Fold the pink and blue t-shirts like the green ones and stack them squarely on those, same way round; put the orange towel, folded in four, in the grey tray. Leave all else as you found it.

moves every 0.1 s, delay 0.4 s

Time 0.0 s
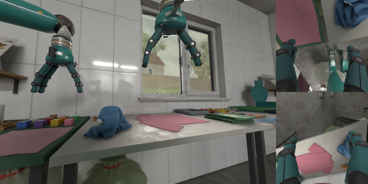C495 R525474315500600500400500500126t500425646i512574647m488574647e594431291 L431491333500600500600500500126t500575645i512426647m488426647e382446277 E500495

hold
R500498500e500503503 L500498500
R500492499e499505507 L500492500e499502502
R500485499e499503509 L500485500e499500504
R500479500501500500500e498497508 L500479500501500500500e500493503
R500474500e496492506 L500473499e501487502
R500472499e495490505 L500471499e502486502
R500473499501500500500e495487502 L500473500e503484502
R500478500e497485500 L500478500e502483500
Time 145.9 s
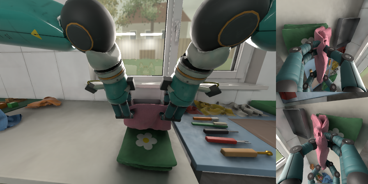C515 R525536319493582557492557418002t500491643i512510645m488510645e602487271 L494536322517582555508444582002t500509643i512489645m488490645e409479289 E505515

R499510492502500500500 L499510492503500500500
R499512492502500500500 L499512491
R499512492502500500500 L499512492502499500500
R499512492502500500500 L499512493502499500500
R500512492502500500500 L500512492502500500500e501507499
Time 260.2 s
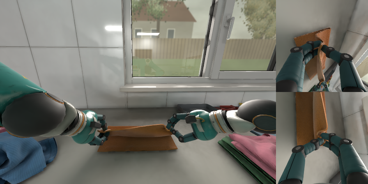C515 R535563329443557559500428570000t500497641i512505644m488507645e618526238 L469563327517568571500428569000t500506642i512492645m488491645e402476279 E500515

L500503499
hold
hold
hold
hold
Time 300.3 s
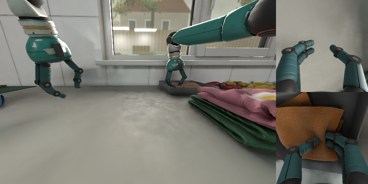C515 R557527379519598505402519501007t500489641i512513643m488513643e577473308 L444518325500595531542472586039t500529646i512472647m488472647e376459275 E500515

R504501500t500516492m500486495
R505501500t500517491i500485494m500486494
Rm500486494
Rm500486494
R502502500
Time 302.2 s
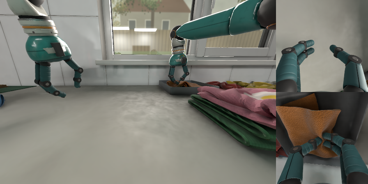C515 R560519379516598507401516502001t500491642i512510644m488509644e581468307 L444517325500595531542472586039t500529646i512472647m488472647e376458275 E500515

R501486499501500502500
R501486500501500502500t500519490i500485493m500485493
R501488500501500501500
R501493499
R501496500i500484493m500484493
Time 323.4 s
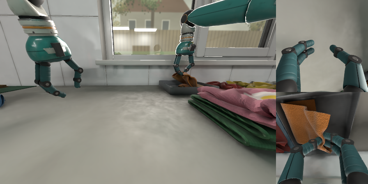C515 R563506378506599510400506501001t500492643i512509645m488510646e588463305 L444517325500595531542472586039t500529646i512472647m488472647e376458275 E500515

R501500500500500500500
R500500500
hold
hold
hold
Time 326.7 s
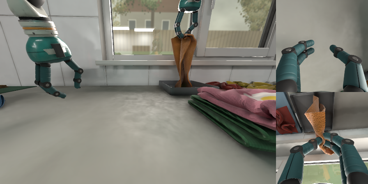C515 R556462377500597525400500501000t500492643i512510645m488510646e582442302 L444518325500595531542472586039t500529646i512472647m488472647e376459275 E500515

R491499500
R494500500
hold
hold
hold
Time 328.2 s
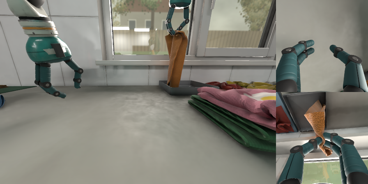C515 R548460377500597526400500501000t500492643i512510645m488510646e575440304 L444518325500595531542472586039t500529646i512472647m488472647e376459275 E500515

hold
hold
hold
R498500500
R495500500
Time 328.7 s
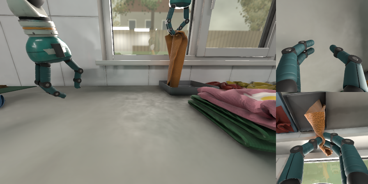C515 R548460377500597526400500501000t500492643i512510645m488510646e575440304 L444518325500595531542472586039t500529646i512472647m488472647e376459275 E500515

R491501501
R487501501
R486503502
R488506502500499501500
R499508502499499502500
R511510502499499503500
R517510502499499503500
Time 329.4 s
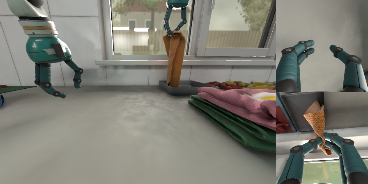C515 R543460377501597526400500501000t500492643i512510645m488510646e572440304 L444518325500595531542472586039t500529646i512472647m488472647e377459275 E500515

R518509501499499502500
R517508500499500502500
R518508501499500502500
R518508501499499502500
R518508501499499502500e513502498
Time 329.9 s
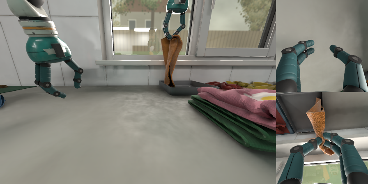C515 R547466378496597524400496499000t500492643i512510645m488510646e576444305 L444518325500595531542472586039t500529646i512472647m488472647e376459275 E500515

R517509501499500502500
R518509501499500502500
R517510500499499502500
R516510500499500502500
R516511501499500501500
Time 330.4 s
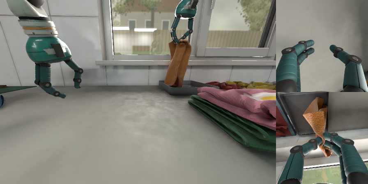C515 R556470379493597522400493499000t500492643i512510645m488510646e584447303 L444518325500595531542472586039t500529646i512472647m488472647e376459275 E500515

R516512501
R515513500
R514512500500500501500
R514513500499500501500
R514513500
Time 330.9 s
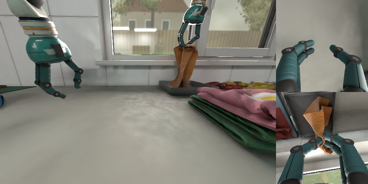C515 R565475379490597520401490499000t500492643i512510645m488510646e590451302 L444518325500595531542472586039t500529646i512472647m488472647e376459275 E500515

R515513500
R514512500
R514513500499500501500
R514513500
R515514500
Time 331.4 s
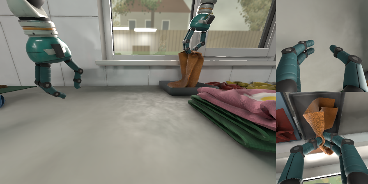C515 R573483379489597520401489499000t500492643i512510645m488510646e595455300 L444518325500595531542472586039t500529646i512472647m488472647e376459275 E500515

R514513500
R514513500
R514512500
R514513500499499501500
R515513500
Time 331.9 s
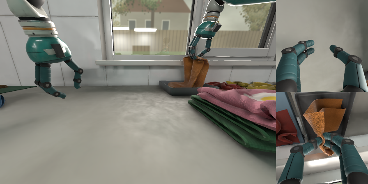C515 R580490379488598519401488499000t500493643i512510645m488510646e600459299 L444518325500595531542472586039t500529646i512472647m488472647e376459275 E500515

R515513501
R514513500i500482492
R513511500
R511510500
R507507500
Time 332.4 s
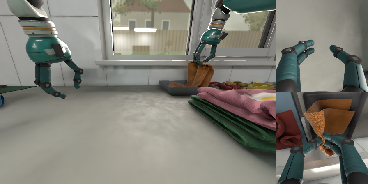C515 R588497379487598518401487498000t500493643i512510645m488510646e603462297 L444518325500595531542472586039t500529646i512472647m488472647e376459275 E500515

R504504500
R502502500
hold
hold
R500500500499500501500
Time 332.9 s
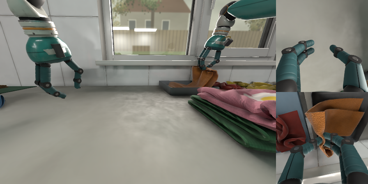C515 R594502379487598518401487498000t500493643i512510646m488510646e604464296 L444518325500595531542472586039t500529646i512472647m488472647e376459275 E500515

hold
R499500500500500500500
hold
hold
hold
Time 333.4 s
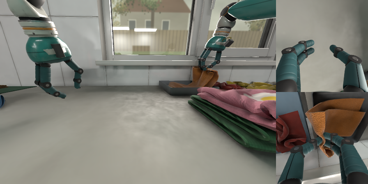C515 R594502379486598517401486498000t500493643i512510646m488510646e604464297 L444518325500595531542472586039t500529646i512472647m488472647e376459275 E500515

hold
R499498500e501496498
R497496500
R495492499
R492489499501500499500
R489485498
R486483498500500499500
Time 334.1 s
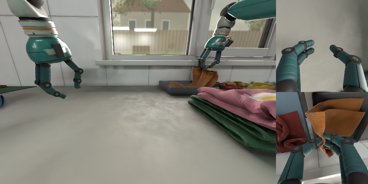C515 R593501379487598517401487498000t500493643i512510646m488510646e604463296 L444518325500595531542472586039t500529646i512472647m488472647e376459275 E500515

R485481498500501499500
R485482498500501498500
R485481498501500498500
R484481498
R485480498501500499500
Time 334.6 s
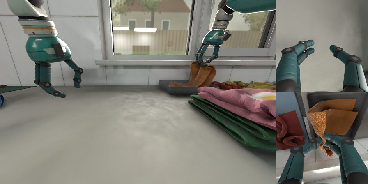C515 R588494378488598518401488498000t500492643i512510646m488510646e603460297 L444518325500595531542472586039t500529646i512472647m488472647e376459275 E500515

R485481498t500519489
R485481498500500498500
R484481498500500498500
R484481497501500498500
R485481497
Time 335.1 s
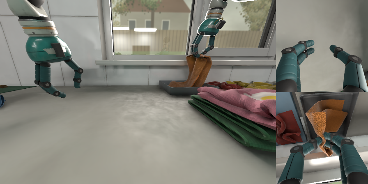C515 R580484377491598520400491499000t500492643i512510646m488510646e599455298 L444518325500595531542472586039t500529646i512472647m488472647e376458275 E500515

R486481497500500499500
R486481497501501498500
R486481496
R486480496501500499500
R486480495502500499500e494486498
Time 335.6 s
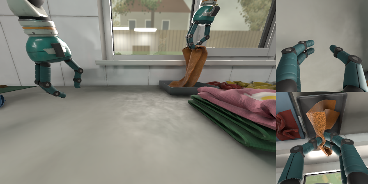C515 R571473375494598520400494499000t500492643i512510646m488510646e594449300 L444518325500595531542472586039t500529646i512472647m488472647e376459275 E500515

R486481495502500498500
R487480494
R486481494502500499500
R486481495502501499500m500483492
R486481495502501499500e491485498
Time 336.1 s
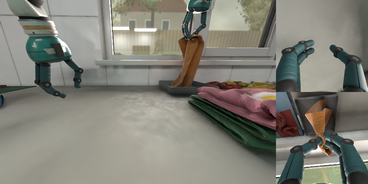C515 R563462373497597523400497500000t500492643i512510645m488510646e589443300 L444517325500595531542472586039t500529646i512472647m488472647e376458275 E500515

R484482495502500498500e491483496
R482485495502500498500e490485497
R480489497e487487498
R478491498e485490499
R476493498501500500500
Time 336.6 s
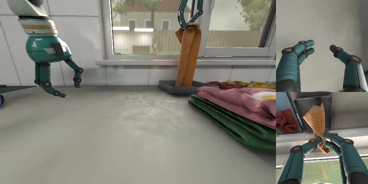C515 R556452371499596526400499501000t500492643i512509645m488510646e584436299 L444518325500595531542472586039t500529646i512472647m488472647e376458275 E500515

R476496499
R476498500
R476499500
R476501501501500500500
R477504503
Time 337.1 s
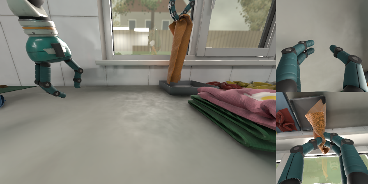C515 R545447369501596528400501501000t500492643i512509645m488510646e576431300 L444518325500595531542472586039t500529646i512472647m488472647e377459275 E500515

R479508506501500501500
R481511507502500501500
R485511506
R488508504
R492506503
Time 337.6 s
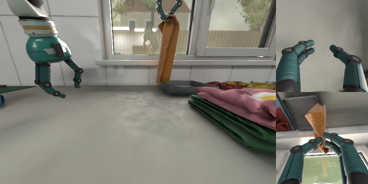C515 R532448370501596529400501501000t500492643i512509645m488510646e567431301 L444518325500595531542472586039t500529646i512472647m488472647e376459275 E500515

R495504502
hold
hold
hold
hold
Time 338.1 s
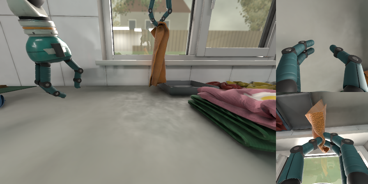C515 R525453373500595531400500501000t500492643i512509645m488510646e563433303 L444518325500595531542472586039t500529646i512472647m488472647e377459275 E500515

hold
hold
hold
hold
hold
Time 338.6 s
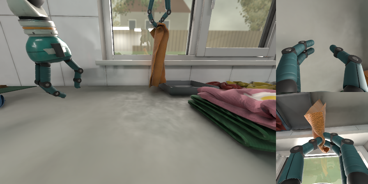C515 R525453373500595531400500501000t500492643i512509645m488510646e563433303 L444518325500595531542472586039t500529646i512472647m488472647e376459275 E500515

hold
hold
hold
hold
hold
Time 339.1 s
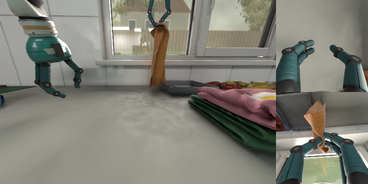C515 R525453373500595531400500501000t500492643i512509645m488510646e563433303 L444518325500595531542472586039t500529646i512472647m488472647e376459275 E500515

hold
hold
hold
hold
hold
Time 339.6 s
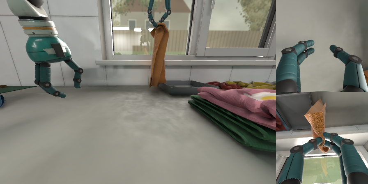C515 R525453373500595531400500501000t500492643i512509645m488510646e563433303 L444518325500595531542472586039t500529646i512472647m488472647e376459275 E500515

hold
hold
hold
hold
hold
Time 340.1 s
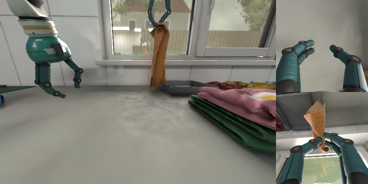C515 R525453373500595531400500501000t500492643i512509645m488510646e563433303 L444518325500595531542472586039t500529646i512472647m488472647e376459275 E500515

hold
hold
hold
hold
hold
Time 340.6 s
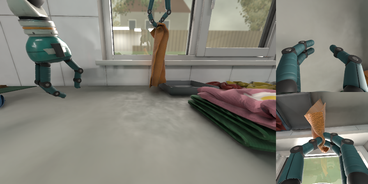C515 R525453373500595531400500501000t500492643i512509645m488510646e563433303 L444518325500595531542472586039t500529646i512472647m488472647e376459275 E500515

hold
hold
hold
hold
hold
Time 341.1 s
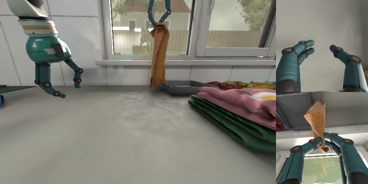C515 R525453373500595531400500501000t500492643i512509645m488510646e563433303 L444518325500595531542472586039t500529646i512472647m488472647e376459275 E500515

hold
hold
R498501501
R496501501
R492501501
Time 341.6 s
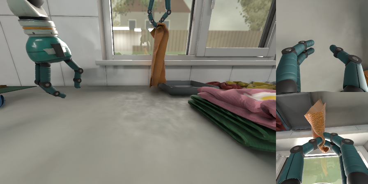C515 R525453373500595531400500501000t500492643i512509645m488510646e563433303 L444518325500595531542472586039t500529646i512472647m488472647e376459275 E500515

R489502502
R485503502
R482504503499500499500
R480504503
R480504504
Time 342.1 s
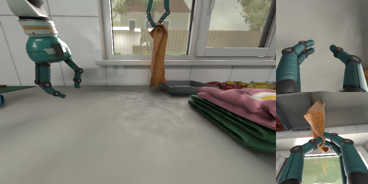C515 R522453374500595531400500501000t500492643i512509645m488510646e560434303 L444518325500595531542472586039t500529646i512472647m488472647e376459275 E500515

R485508505500500500500
R492512507499500500500
R502513508498500500500
R510512507
R517508505499500500500
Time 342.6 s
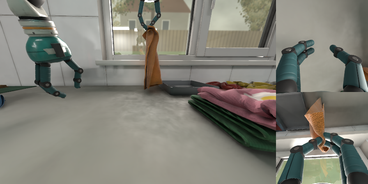C515 R512456376501596529400501501000t500492643i512509645m488510646e547434302 L444518325500595531542472586039t500529646i512472647m488472647e377459275 E500515

R521504503499500500500
R521502501499500500500
R521503501498500500500
R520502501e516499501
R520502501499500500500
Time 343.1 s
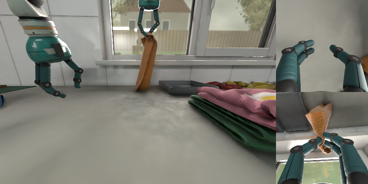C515 R517461379501596527400501501000t500492643i512509645m488510646e549437303 L444518325500595531542472586039t500529646i512472647m488472647e376459275 E500515

R522501501499500501500
R521502501
R521502501
R521501500499499501500
R521501500
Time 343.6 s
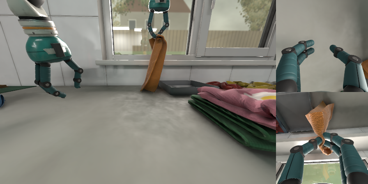C515 R528463379501597525400500501000t500492643i512509645m488510645e559437304 L444518325500595531542472586039t500529646i512472647m488472647e376458275 E500515

R521502500499500501500
R521502500
R521502500500500501500
R521503500
R521504501499500501500
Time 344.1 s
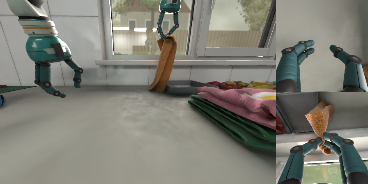C515 R541464379498597523400498500000t500492643i512509646m488510646e569439304 L444518325500595531542472586039t500529646i512472647m488472647e376458275 E500515

R520505501499499502500
R520506500
R520507500500500501500e517502496
R520506500499500501500
R520507500499500502500
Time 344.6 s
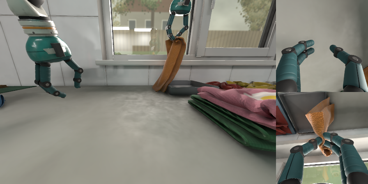C515 R551465379497597522400497500000t500492643i512509646m488510646e577441303 L444518325500595531542472586039t500529646i512472647m488472647e376458275 E500515

R519508500
R519509500500499501500
R519509500500499501500
R519509500499500502500
R518510500
